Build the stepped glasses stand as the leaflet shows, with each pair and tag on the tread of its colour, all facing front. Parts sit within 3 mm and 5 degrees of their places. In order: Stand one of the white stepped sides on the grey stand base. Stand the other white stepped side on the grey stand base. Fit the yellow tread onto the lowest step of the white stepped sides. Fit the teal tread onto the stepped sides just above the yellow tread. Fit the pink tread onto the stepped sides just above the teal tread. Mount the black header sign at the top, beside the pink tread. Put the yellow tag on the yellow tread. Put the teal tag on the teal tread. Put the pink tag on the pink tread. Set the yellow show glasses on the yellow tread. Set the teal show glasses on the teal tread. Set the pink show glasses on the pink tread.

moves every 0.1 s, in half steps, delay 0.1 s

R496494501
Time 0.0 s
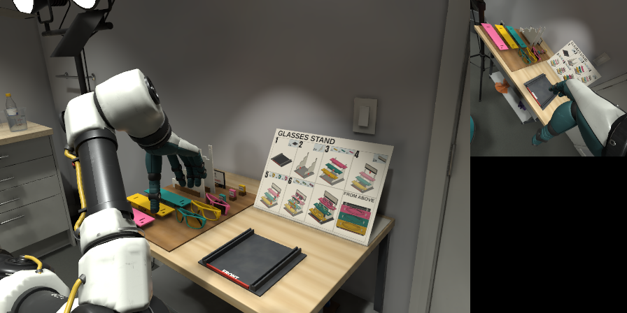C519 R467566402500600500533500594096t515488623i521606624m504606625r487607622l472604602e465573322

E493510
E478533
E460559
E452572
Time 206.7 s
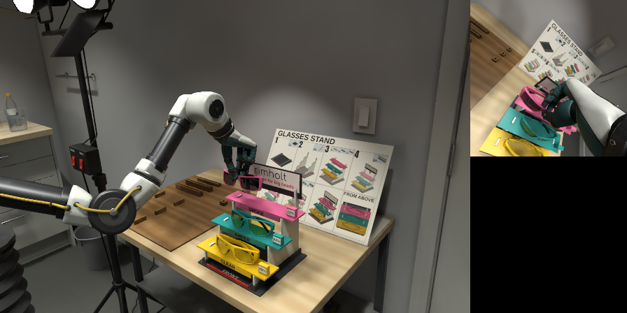C519 R502587469500600496569502573002t514538624i524554625m506554625r490542557l478541552e429581419

R551534463506502501500
R528526479505502499500
R509512492
hold
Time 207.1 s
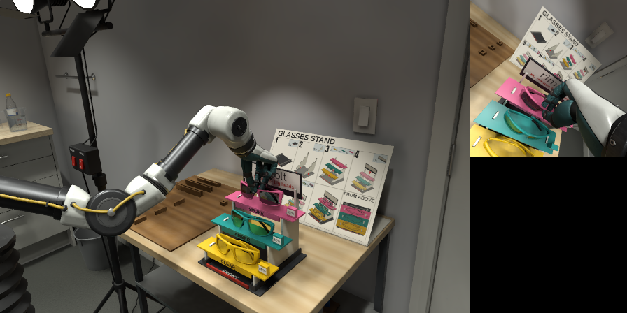C519 R510593464500600500569500572002t514538624i524554625m506554625r490542557l478541552e431580414

hold
R496496500
hold
hold
R500506504501500503500
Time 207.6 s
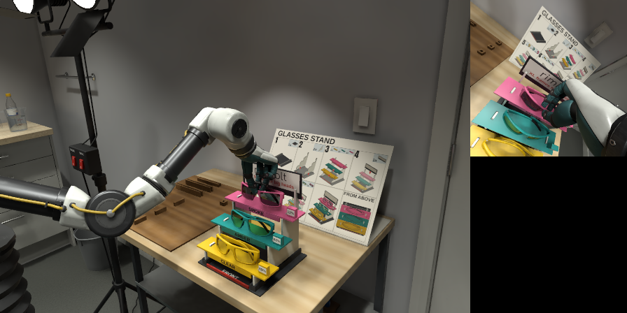C519 R510593464500600500569500572002t514538624i524554625m506554625r490542557l478541552e430580414

R502516508502498504500
R503516511
R504510509502498501500
R501502505
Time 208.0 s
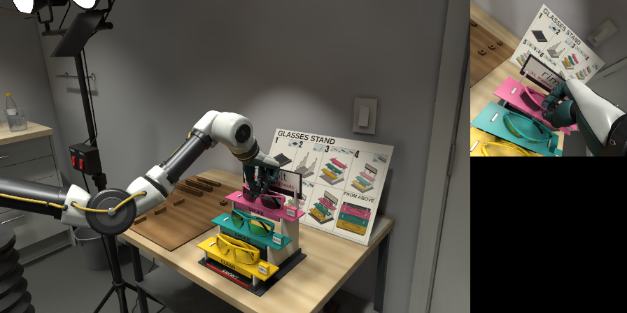C519 R511597466498600501568501573002t514538624i524554625m506554625r490542557l478541552e430580416

R499498502
hold
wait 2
Rt500503499i500498499m500499499
Rt500499500i500499500m500499500
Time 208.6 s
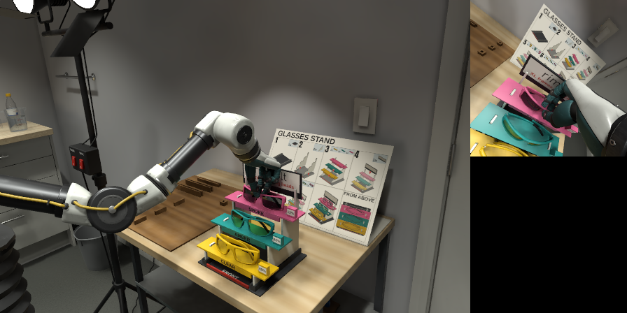C519 R512597466498600501568500573002t514537624i524554625m506554625r490542557l478541552e430579417

Rt500498500i500502500m500502500
Rt500497500i500504500m500504500
Ri500504500
Ri500504500m500504500r500500501l500500501
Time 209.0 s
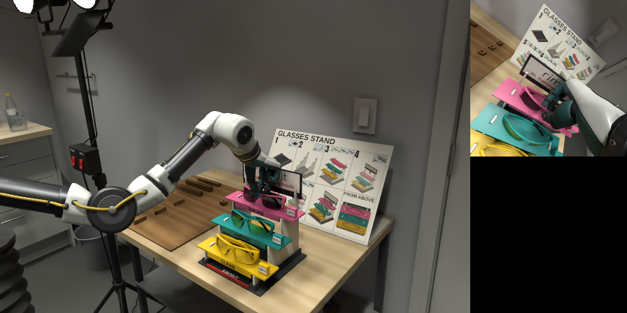C519 R512597466498600501568501573008t514534624i524557625m506557625r490542557l478541552e430580417

hold
Rr500499501
R497484498m500503501
R495466497
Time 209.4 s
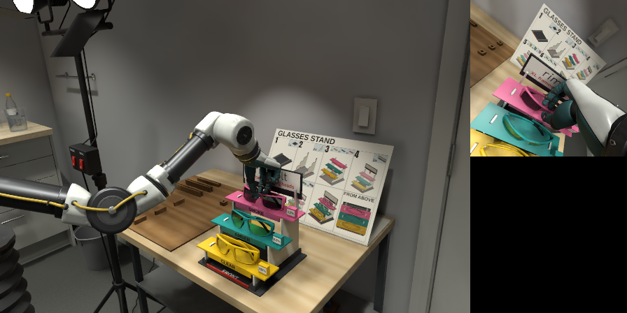C519 R512596466498600501568500573011t514534624i524560625m506559625r490542558l478541553e430580417

R485446489t500488500i500512500m500516500r500500502l500500502
R470436480t501486500i500514500m500518499r500500504l500500503
R450436467m500512500l501499505
R429446455500502500500i500505500m500503500r500501503
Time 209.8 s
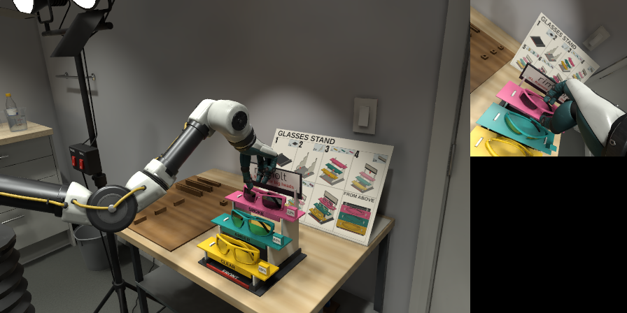C519 R507585462499600501568500573038t515521624i524573625m506576625r490541562l478540557e432578412

R418460453t500498500r500500502l501499503
R422474463501498503500m500498500r500500502
R444486477
R470494492r500499501
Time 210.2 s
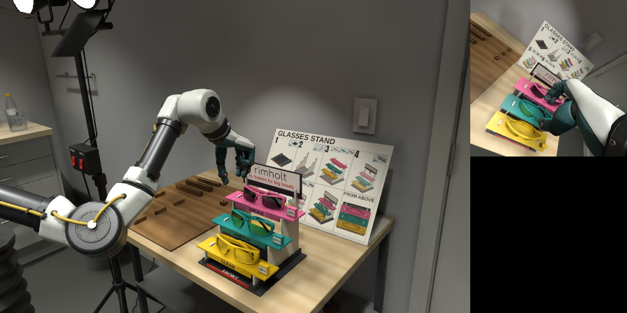C519 R493580455499600502568500573040t515519624i524574625m506574625r490542565l479539559e432578390

Rr500499501
hold
Rr500499501
hold
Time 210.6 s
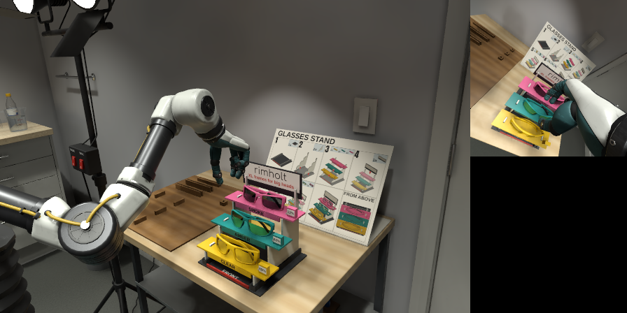C519 R492580455498600502568500573040t515519624i524574625m506574625r490540566l479539559e432577388

hold
hold
hold
hold
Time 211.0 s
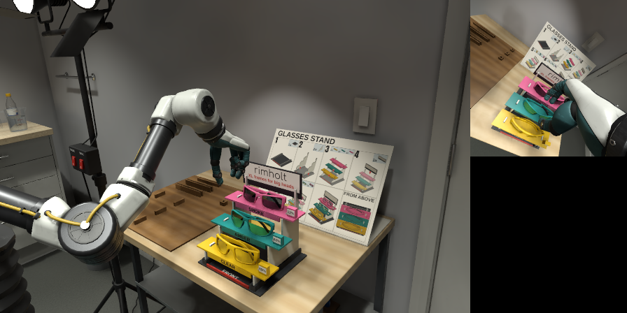C519 R492580455498600502568500573040t515519624i524574625m506574625r490540566l479539559e432577388

hold
hold
hold
hold
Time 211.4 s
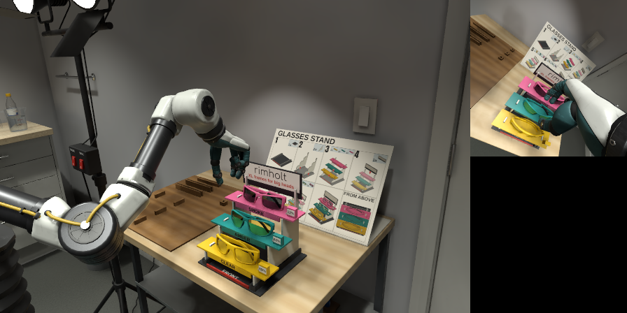C519 R492580455498600502568500573040t515519624i524574625m506574625r490540566l479539559e432577388

done
